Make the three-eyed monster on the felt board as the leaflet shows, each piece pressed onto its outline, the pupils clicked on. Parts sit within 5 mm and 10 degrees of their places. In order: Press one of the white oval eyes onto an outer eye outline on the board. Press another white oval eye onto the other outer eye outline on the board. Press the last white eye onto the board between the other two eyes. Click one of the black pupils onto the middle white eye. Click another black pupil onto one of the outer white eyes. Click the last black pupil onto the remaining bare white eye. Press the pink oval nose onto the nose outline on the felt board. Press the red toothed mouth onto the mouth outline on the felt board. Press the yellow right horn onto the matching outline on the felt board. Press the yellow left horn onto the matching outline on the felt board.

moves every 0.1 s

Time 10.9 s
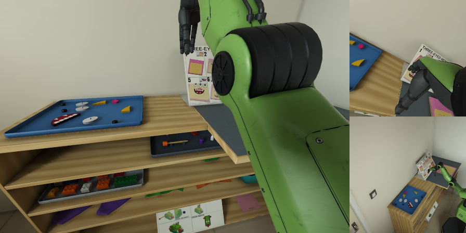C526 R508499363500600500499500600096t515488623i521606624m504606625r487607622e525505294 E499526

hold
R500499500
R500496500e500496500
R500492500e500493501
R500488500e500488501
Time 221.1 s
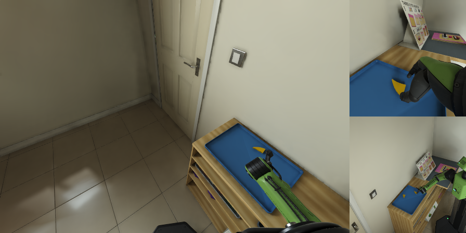C546 R615665302534586537568504427030t515516624i515578625m506543574r490540566e598617235 E493546

R504518507494505503500
R501514501496504503500
R500511500497502502500
R500506500499501501500
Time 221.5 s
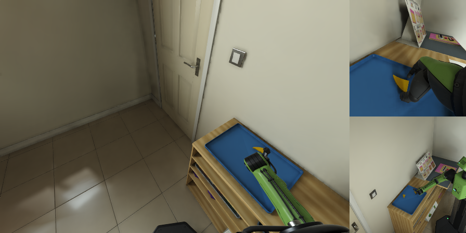C546 R617672305532591527563500423030t515516624i515578625m506543574r490540566e593620240 E493546

hold
hold
Rt500503500i500496500
R500501500t500504500i500495500
hold
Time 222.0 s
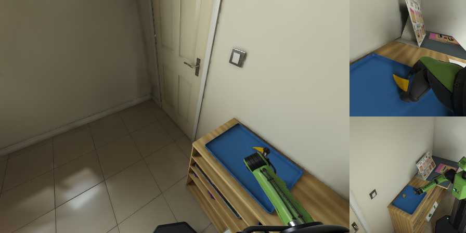C546 R617672305532591526563500422027t515517624i516576625m506543574r490540566e593621240 E493546

Rt499504500i499495500
Rt499504500i499495500
Ri500495500
Rt500504500i500494500
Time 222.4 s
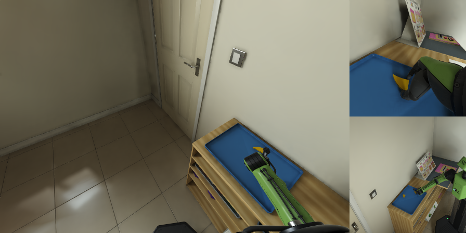C546 R617672305532591526563500422021t515522624i515573626m506543574r490540566e593621240 E493546

Rt500504500i500494500
Ri500494500
Rt500501500i500496499
Rt500504499i500492498m500500498r500500498
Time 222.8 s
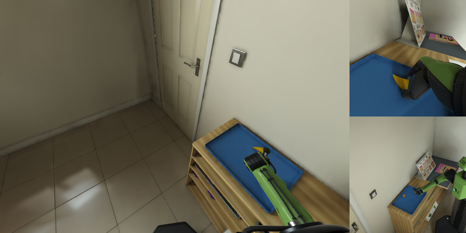C546 R617672305532591526563500422019t515523624i515570626m506543574r490540566e593621240 E493546

Rt500505499m500500497r500500497
R500501500t500506499m500500497
Ri501493499m500500497r500500497
Rm500500497r500500497
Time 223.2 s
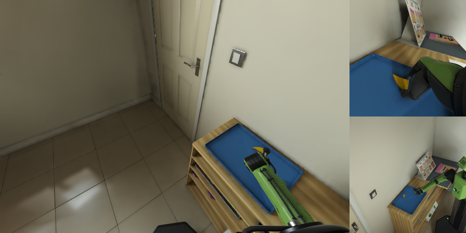C546 R617672305532591526563500422018t515523624i515569626m506543570r490540563e593621240 E493546

R500499500
R500493500502498499500m500500497r500501498
R499484500504495497500i500494499
R497472504505491496500t500505499i500495499m500500499
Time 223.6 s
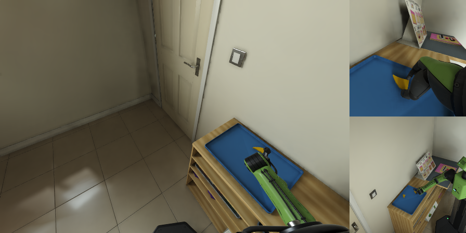C546 R617669305533590530565501424018t515523624i515569626m506544567r490541560e595619238 E493546

R495465511505487496500m500500501
R492470518502483499500r500500501
R489480522499482501500
R487489524498482503500
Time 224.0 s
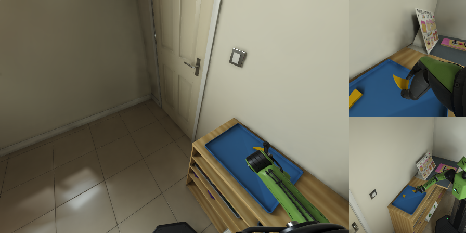C546 R614658311527588539580502440018t515523624i515569626m506543568r490541560e600615238 E493546

R486493524497482503500
R486495523497481503500
R486496521497482502500
R488498517498486502500
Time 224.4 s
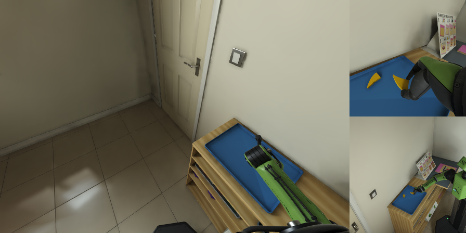C546 R608656321514591540593503463018t515523624i515569626m506543568r490541560e599616241 E493546

R491498513499490501500
R495499507
hold
R500500500500500500500
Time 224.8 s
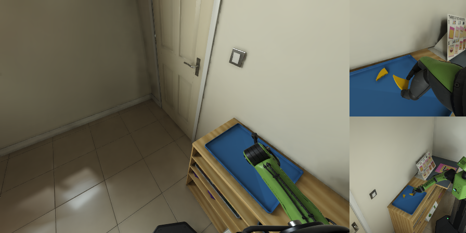C546 R605655324509591540596504471018t515523624i515569626m506543568r490541560e598616242 E493546

hold
hold
B500500496
B500500488
B500500478
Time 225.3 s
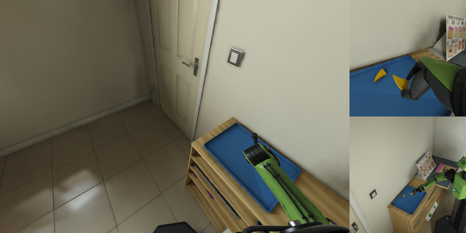C546 R605655324509591540596503471018t515523624i515569626m506543568r490541560e598616243 E493546

R500500499 B500500468
B500500460
R500500499 B500500452
B500500444
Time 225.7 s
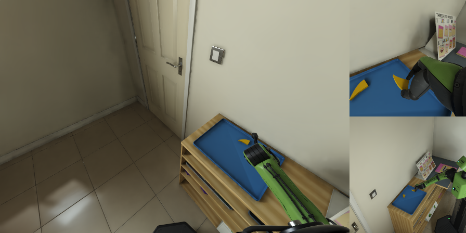C546 R605655324509591540596503471018t515523624i515569626m506543568r490541560e598616242 E493546

B500500437
R500500499 B500500431
B500500426
B500500421
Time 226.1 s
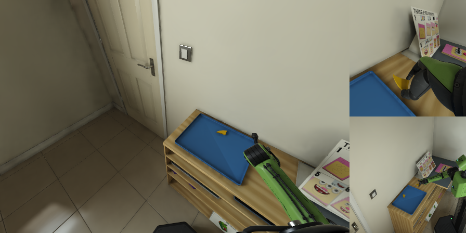C546 R605655324509591540596503471018t515523624i515569626m506543568r490541560e597616244 E493546

B500500418
B500500415
B500500414
B500500412
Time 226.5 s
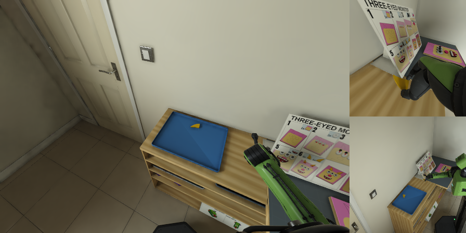C546 R605655324509591540596503471018t515523624i515569626m506543568r490541560e597616245 E493546

B500500413
B500500414
B500500416
B500500420
